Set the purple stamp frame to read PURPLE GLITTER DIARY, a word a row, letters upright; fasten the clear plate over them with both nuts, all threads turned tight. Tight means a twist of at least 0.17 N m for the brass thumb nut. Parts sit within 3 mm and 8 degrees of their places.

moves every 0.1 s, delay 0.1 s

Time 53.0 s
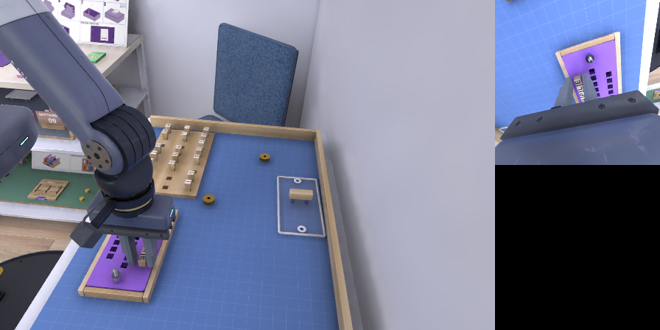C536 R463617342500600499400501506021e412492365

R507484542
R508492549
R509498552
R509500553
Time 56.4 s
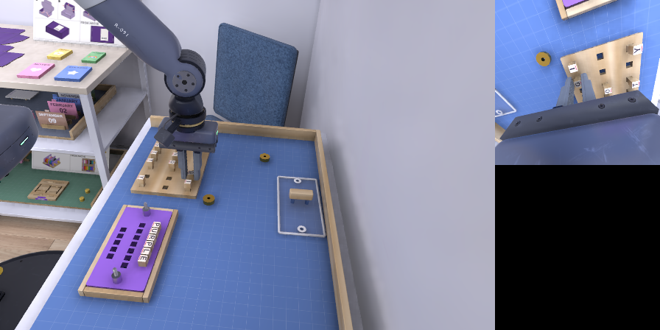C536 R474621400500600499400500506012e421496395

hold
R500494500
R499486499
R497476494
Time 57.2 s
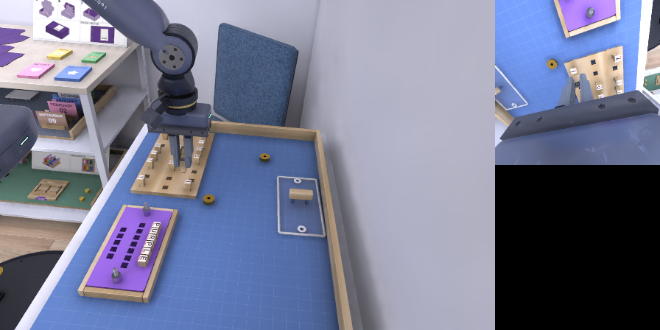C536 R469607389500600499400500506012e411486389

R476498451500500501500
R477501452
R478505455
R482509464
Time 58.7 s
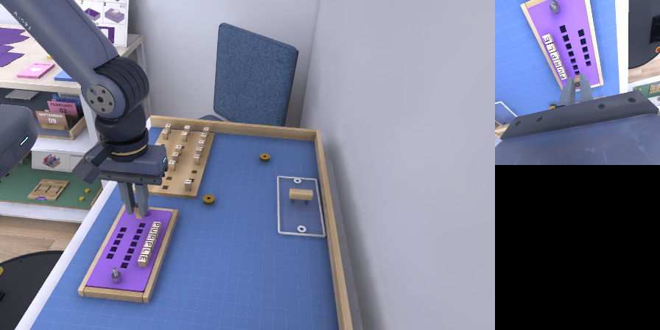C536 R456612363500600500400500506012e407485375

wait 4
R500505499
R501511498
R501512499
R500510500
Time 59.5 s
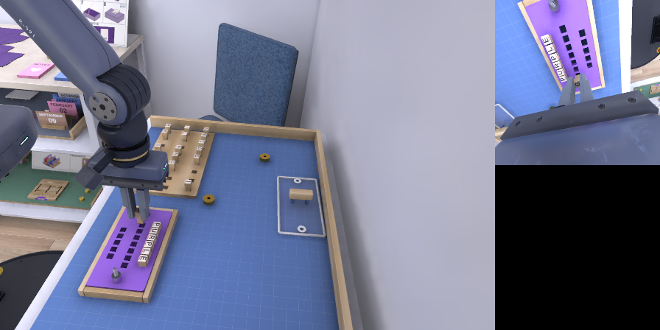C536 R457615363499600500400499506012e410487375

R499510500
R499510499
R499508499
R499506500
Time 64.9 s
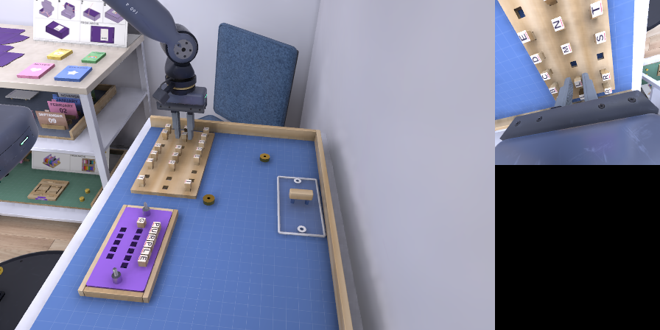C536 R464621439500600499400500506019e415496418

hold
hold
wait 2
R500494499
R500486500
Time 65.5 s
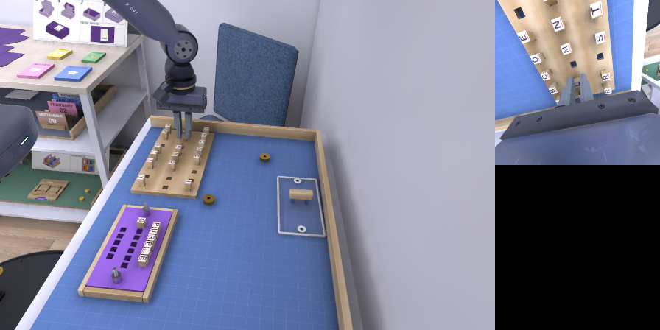C536 R464620439500600499400500506012e415496417

R499475498
R498463494
R497464481
R496478463
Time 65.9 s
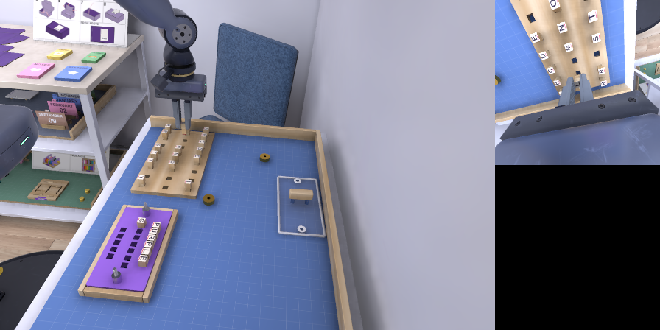C536 R464608438501600499400501506012e408488413

R495491451
R495496447
R494499447
R494499447500500500500
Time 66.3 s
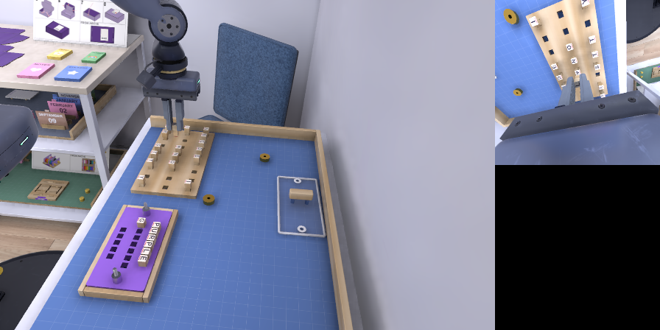C536 R462604417500600500400500506012e406483401

R494499448
R495499447
R495500448
R494499448
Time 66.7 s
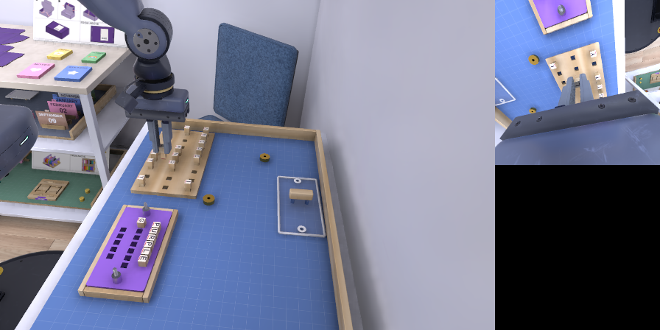C536 R460604394500600500400500506012e404481390

R495499447
R495499447
R495503449
R495509453
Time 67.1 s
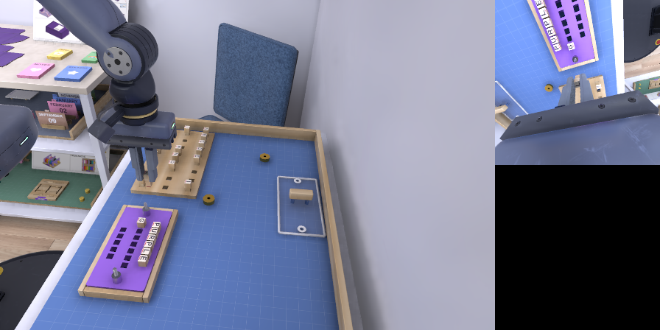C536 R457604371500600500400500506012e403481379

R496514465
R498517482
R499514495
R499507500
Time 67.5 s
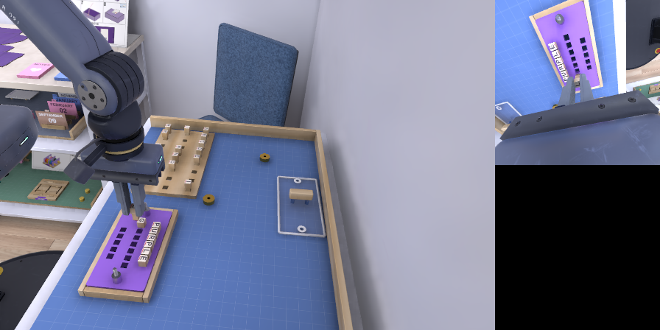C536 R456611359500600500400500506012e407485373

hold
hold
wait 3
R500499501
hold
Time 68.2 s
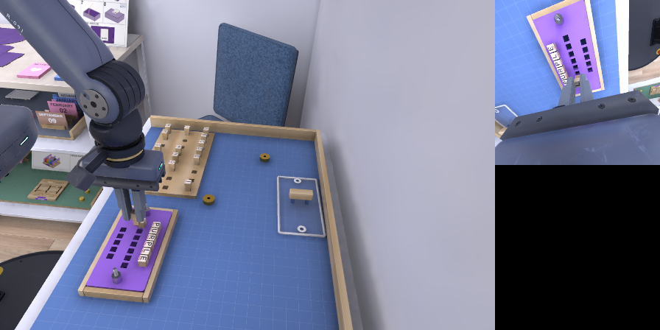C536 R456611359500600499400500506012e407485373

hold
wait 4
R499506499
R500512498
R500512499
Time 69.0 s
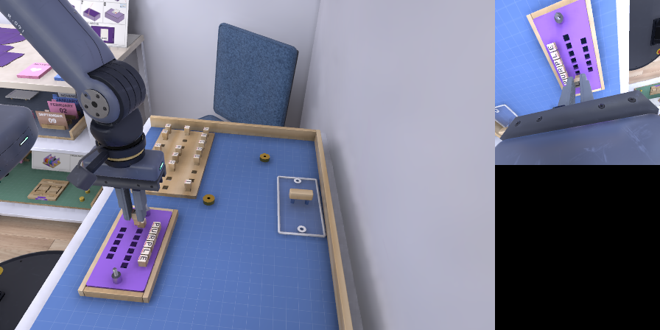C536 R456613359500600499400500506012e409487373

R499509500
R499510500
R499511500
R499509499
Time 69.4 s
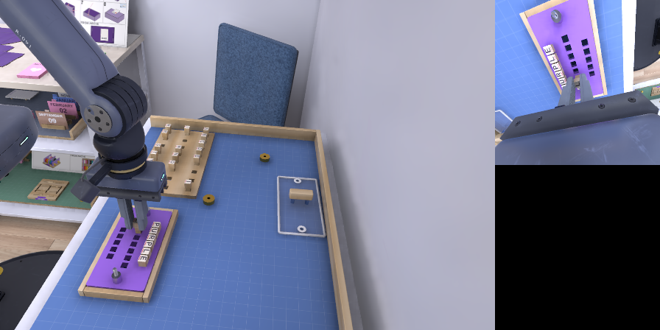C536 R456618359500600499400500506012e412489372

R499506500
hold
hold
R500500500500500500510
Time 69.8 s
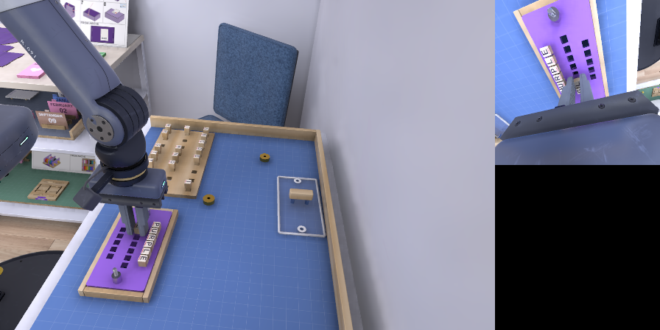C536 R456620359500600499400500506012e413490372

R500500500500500500509
hold
hold
R499498500
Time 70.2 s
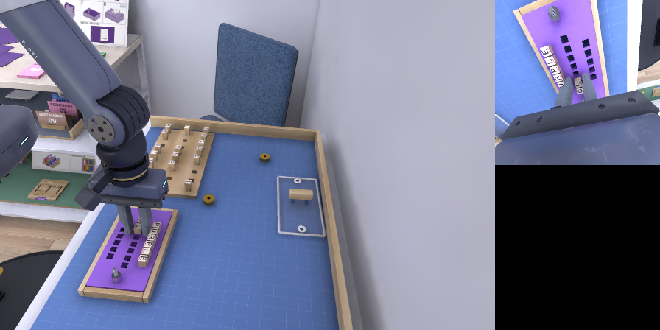C536 R457621359500600499400500506021e413490372

R499490501
R502482505
R509479519
R517481534
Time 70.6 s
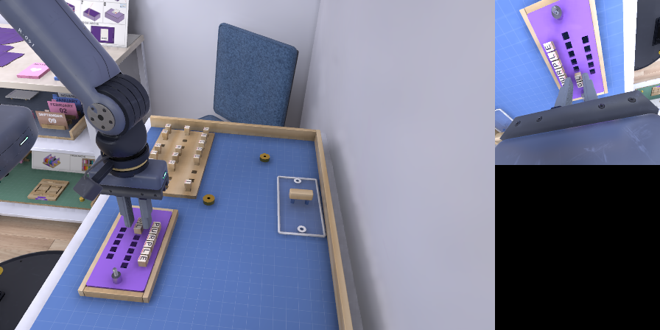C536 R458614362500600499400500506021e410487375

R522488544
R524496547
R524501547
R522504544
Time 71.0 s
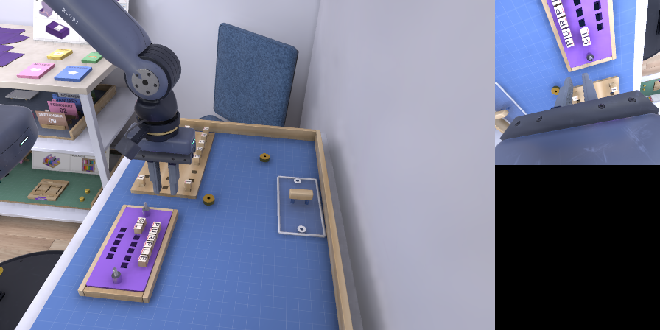C536 R469612382500600499400500506021e414489386

R516507532
R510509520
R504505508
R501501502
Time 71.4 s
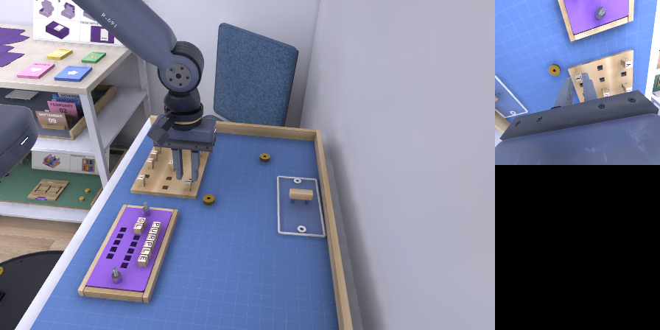C536 R474615392500600499400500506021e418493391

hold
hold
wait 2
R498499499
hold
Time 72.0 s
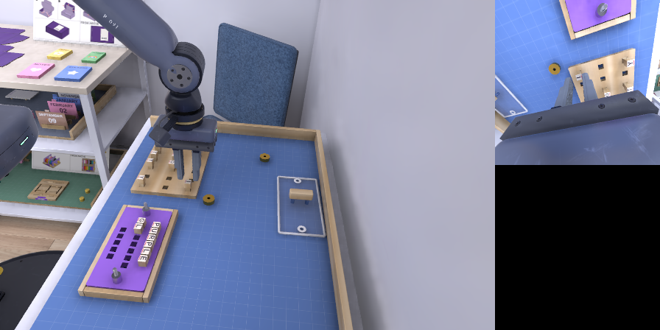C536 R474615392500600499400500506021e418493391

hold
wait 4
R498506499
R498511498
R498512498
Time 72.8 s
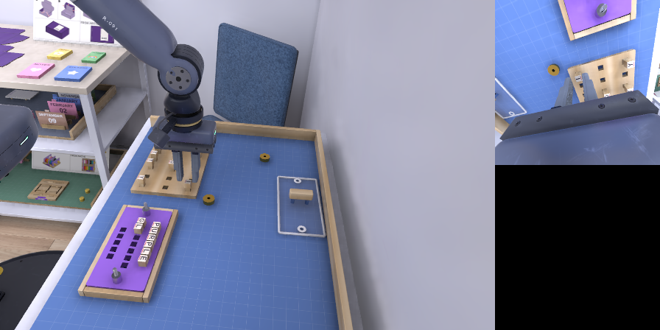C536 R474617392500600499400500506021e419494391

R499510499
R499506500
hold
R499499500
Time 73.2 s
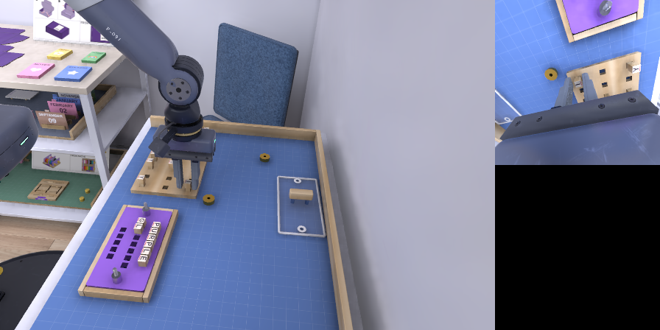C536 R474620392500600499400500506021e421496391

R499499500500501500479
hold
hold
hold
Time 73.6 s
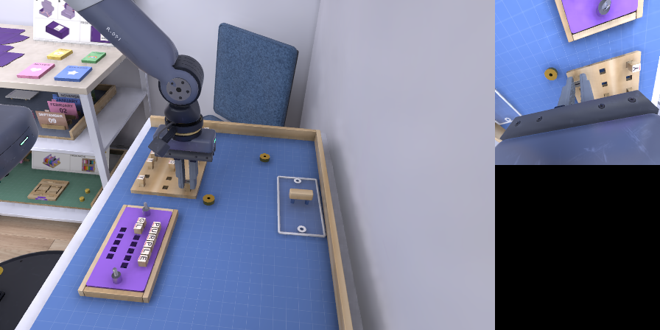C536 R474620392500600499400500507012e420496391

R499498499
R499491499
R498481498
R495471491
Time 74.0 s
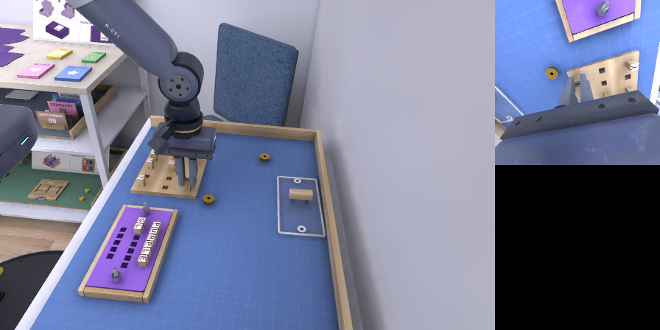C536 R474617392500600499400500507012e418493391

R491467481
R484475468
R479488458
R477495452
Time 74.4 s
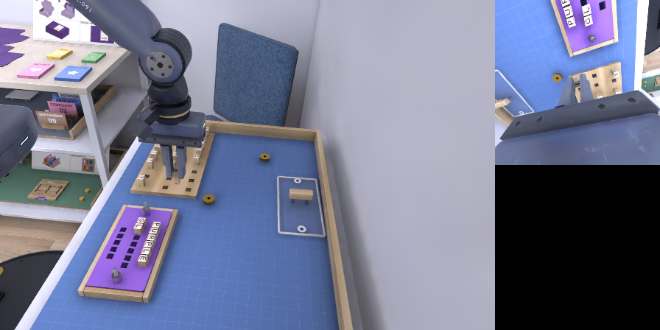C536 R467607379500600500400500507012e410486384

R478499452
R479503454500499500500
R480507459
R485511471
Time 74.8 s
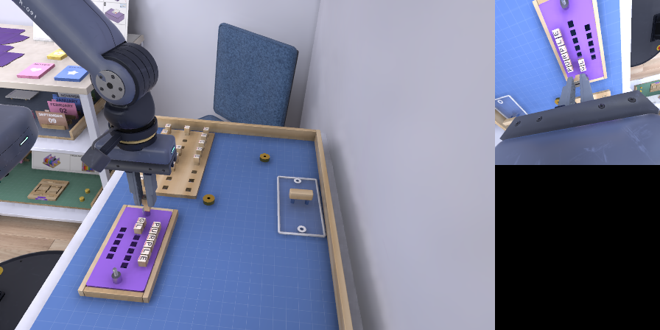C536 R458608359500600500400500506012e406484374

R492514484
R497509494
hold
hold
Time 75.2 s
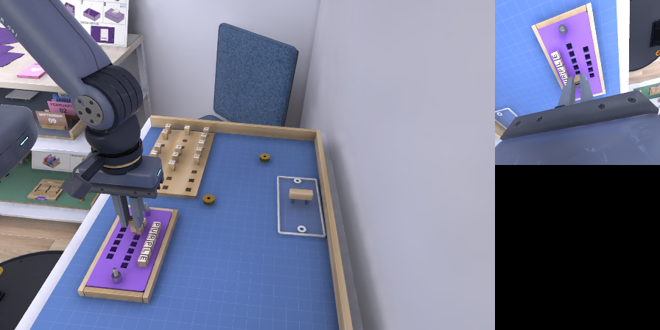C536 R456612355500600500400500506012e407486371

hold
hold
hold
hold
R500500500
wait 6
R499505500
R499511500
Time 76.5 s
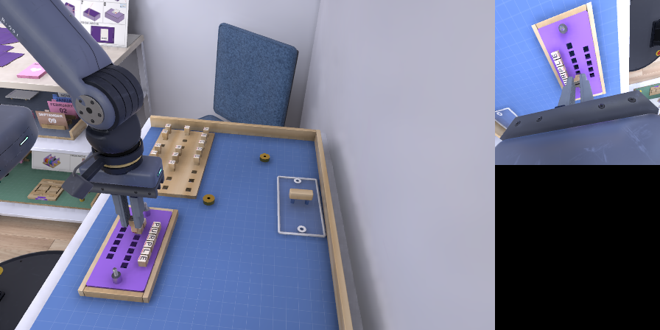C536 R456613355500600500400500506012e408486371

R499512500
R499510500
R499510500
R499510500
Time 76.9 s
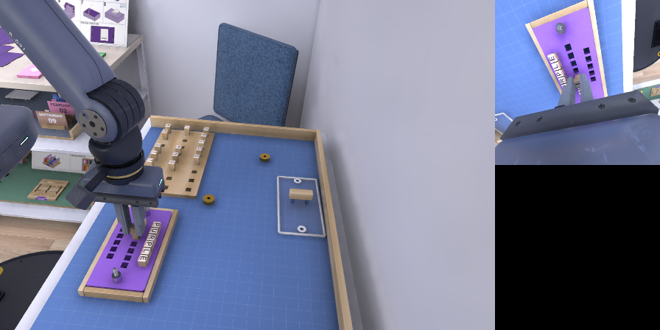C536 R456618355500600500400500506012e411489370

R499508500
R499506500
hold
R499501499
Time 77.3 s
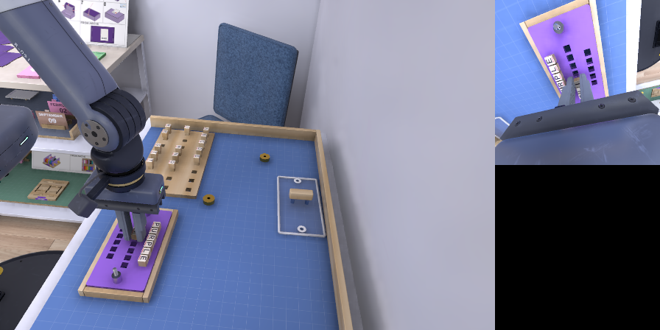C536 R456620355500600500400500506012e412490370

hold
hold
R499501500500500500510
R499501500500500500509
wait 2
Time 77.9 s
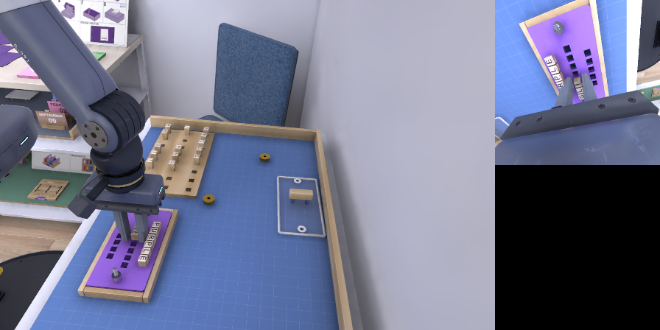C536 R456621355500600500400500506021e412491370

R500498500
R500492501
R499484504
R497480517
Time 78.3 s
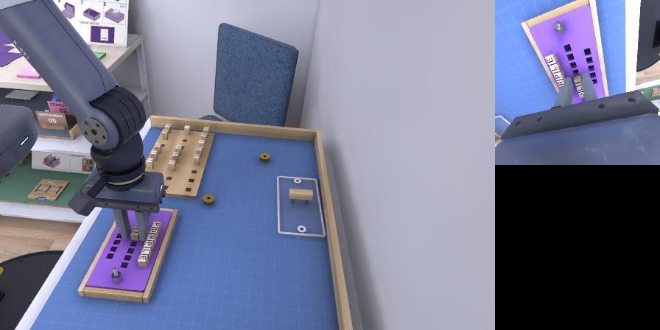C536 R456617356500600500400500506021e411489371

R495480531
R494486542
R493494547
R493499548
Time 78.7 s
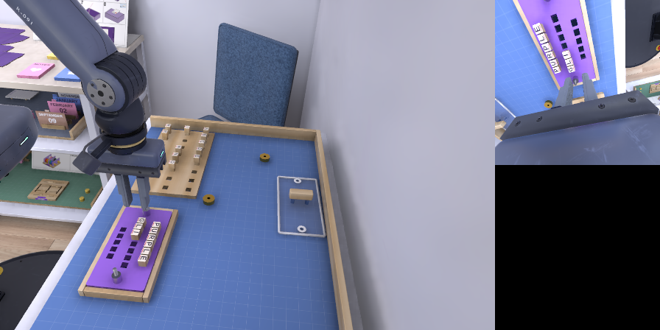C536 R454612373500600499400500506021e406483381

R493500549
R492499549
R493500549
R493502547
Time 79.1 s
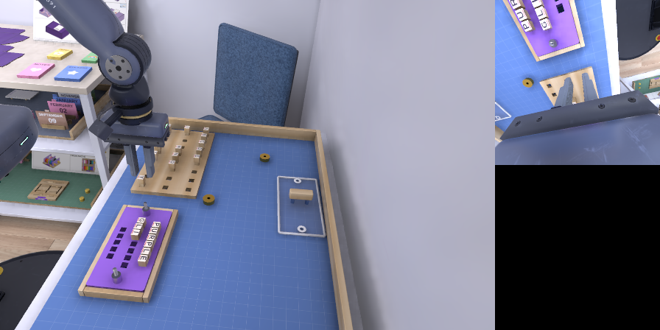C536 R452612395500600499400500506021e405482392

R494504542
R495506530
R497508518
R499505508
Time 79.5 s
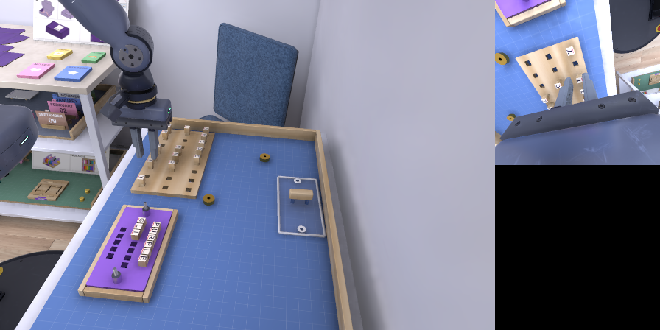C536 R450614409500600499400500506021e406483400

hold
R499500499500501500500
hold
hold
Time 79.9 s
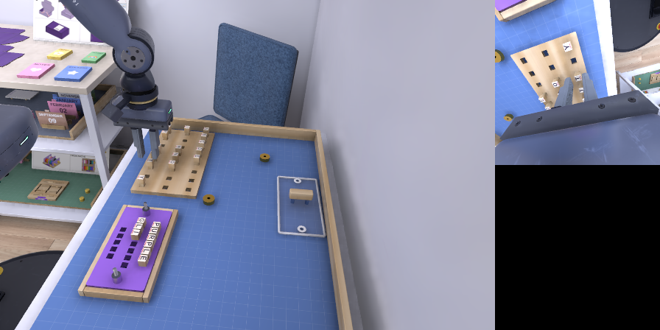C536 R450615409500600500400500507021e407484401

hold
hold
hold
R500499499
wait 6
R499506499
R499512500500499500500
R499513500
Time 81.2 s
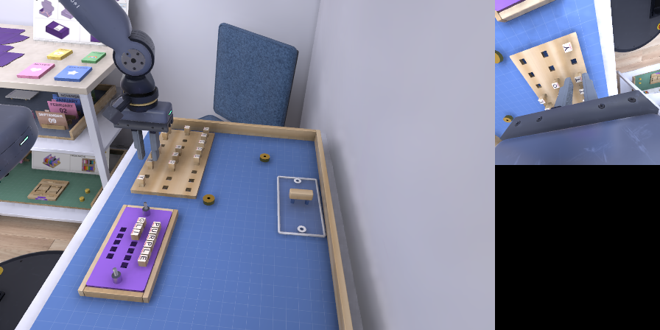C536 R450618409500600499400500506021e409485401

R500510500
hold
R499501499
R499500499500500500479
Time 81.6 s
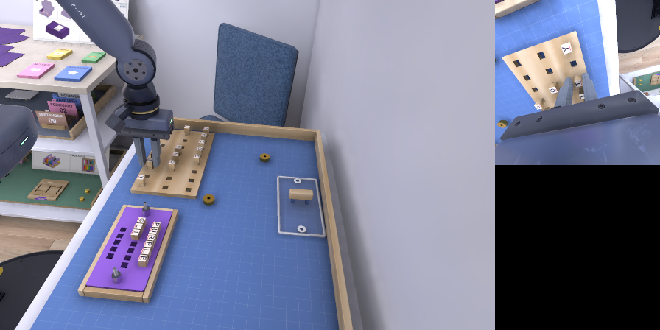C536 R450620409500600499400500506021e411487401

hold
hold
hold
R499498500
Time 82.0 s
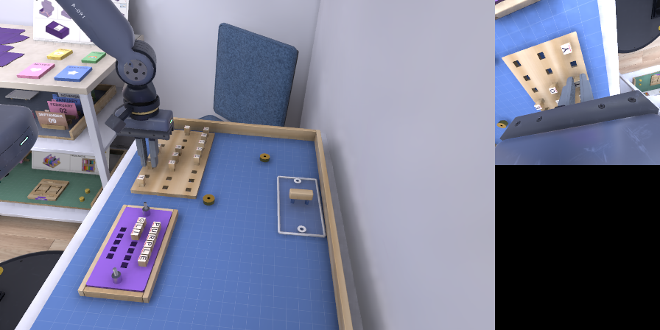C536 R450621409500600499400500506012e411487401

R499491500
R499483498
R500473492
R502468484
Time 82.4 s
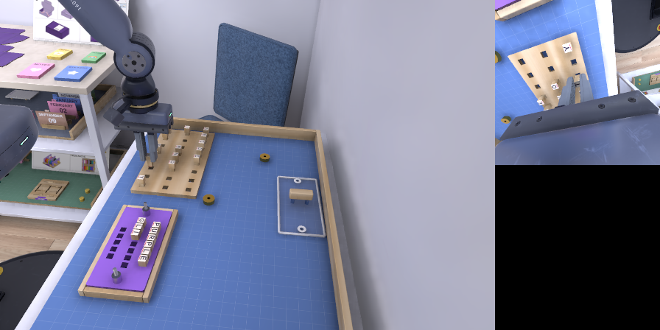C536 R450614408500600499400500506012e406483400

R503474470
R504485458
R505494452
R506498450500500500500
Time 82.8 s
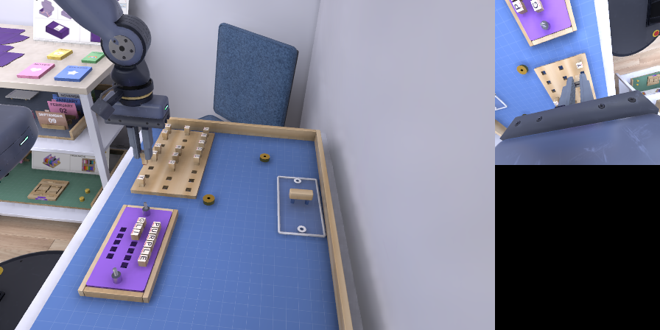C536 R452606392500600500400500506012e401479391

R505500450
R505500450
R505500451
R505501451
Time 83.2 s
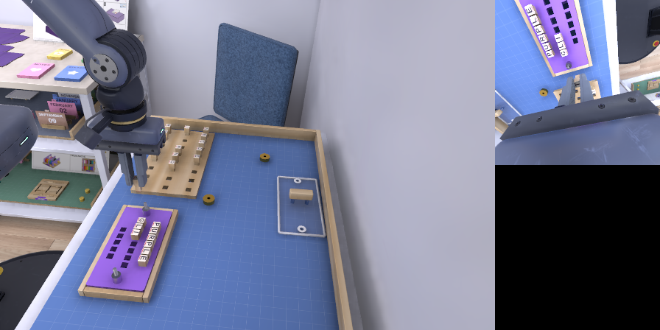C536 R454606370500600500400500506012e403481380

R505504453
R505508458
R503511472
R501512485
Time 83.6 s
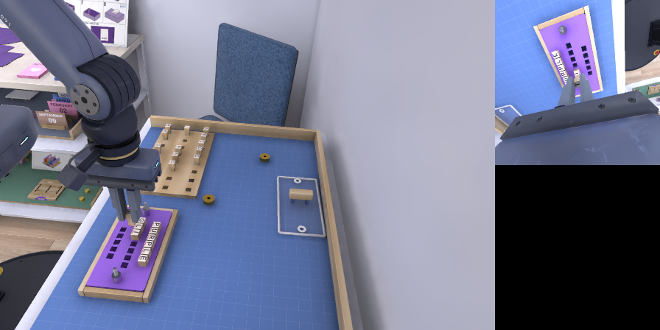C536 R456610353499600500400499506012e406485370

R500508495
hold
hold
R499499500
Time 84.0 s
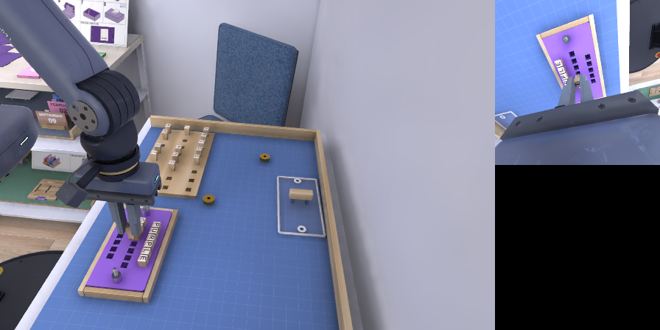C536 R456612351500600499400500506012e407486369

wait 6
R499499501
hold
hold
hold
hold
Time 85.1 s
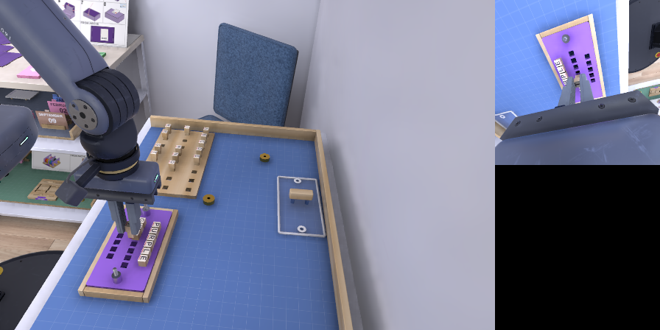C536 R456612352500600499400500506012e407486370

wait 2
R500506499
R500512499
R499512499
R499509500
R499510500
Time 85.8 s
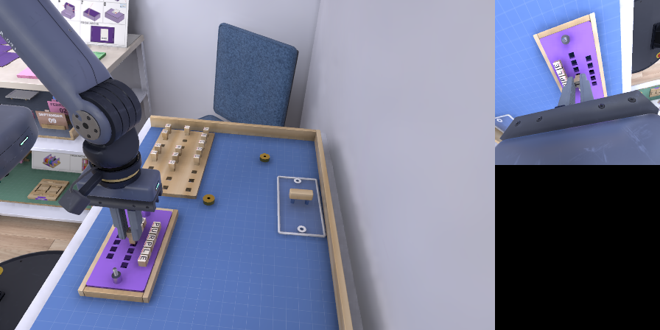C536 R456616351500600500400500506012e410489368

R500511500
R500509500
R499505500
R499503500
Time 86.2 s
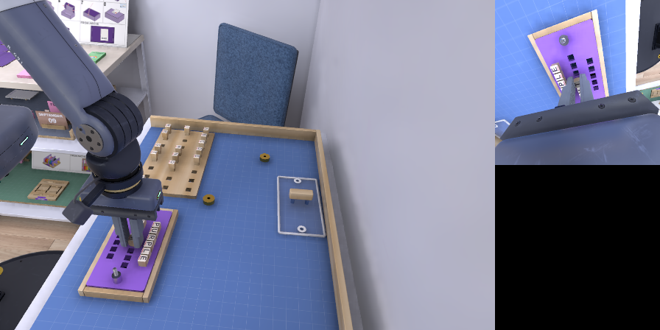C536 R456620351500600500400500506012e412491368

R499501500
hold
hold
R499501500500500500510
R499501500500500500509
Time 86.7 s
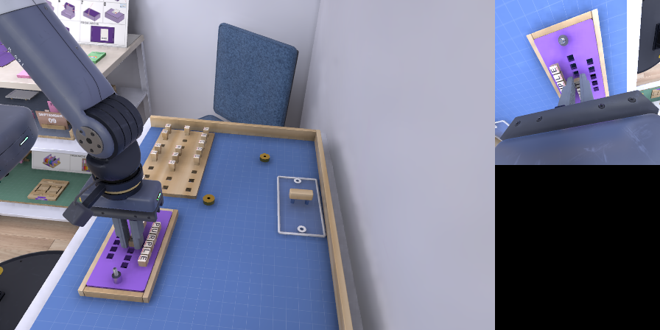C536 R456620351500600499400500506012e412491368

hold
hold
R499495500
R499487501
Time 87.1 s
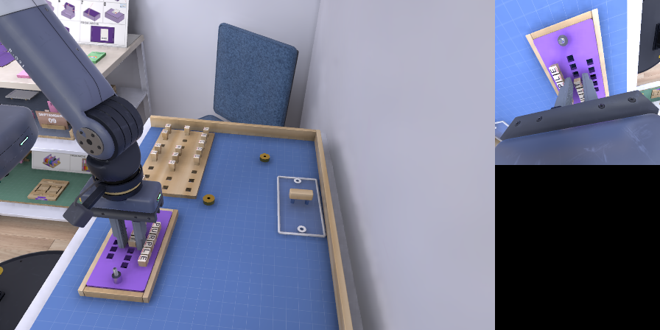C536 R456620351500600499400500506021e412491368

R499481510
R497479525
R495483538
R494490546
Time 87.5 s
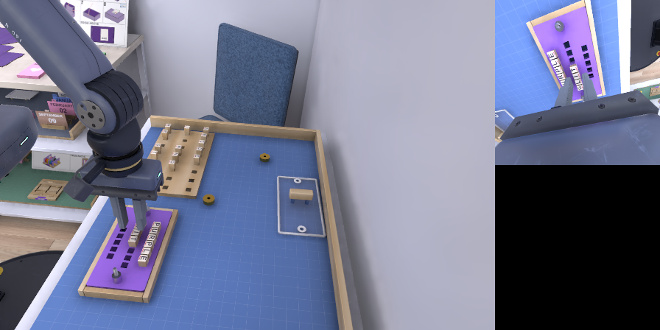C536 R455612361500600499400500506021e407485374

R495497549
R495499550
R494500550
R494500550
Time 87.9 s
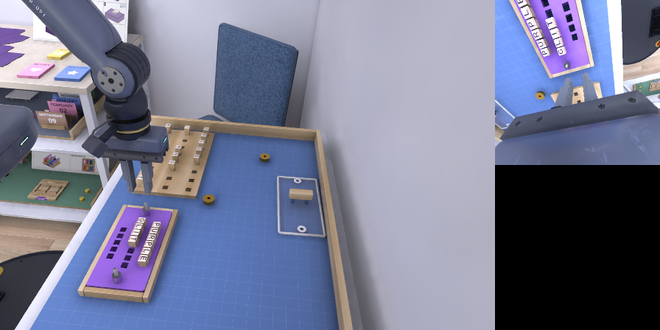C536 R453612383500600499400500506021e406483386

R495499550
R495499549
R495501548
R495503546
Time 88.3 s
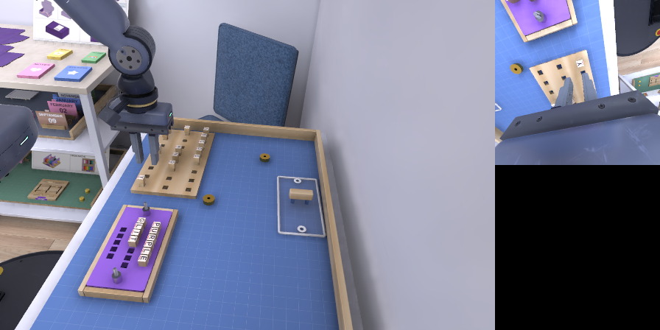C536 R452612405500600499400500506021e405483398

R496505538
R497507525
R498507513
hold
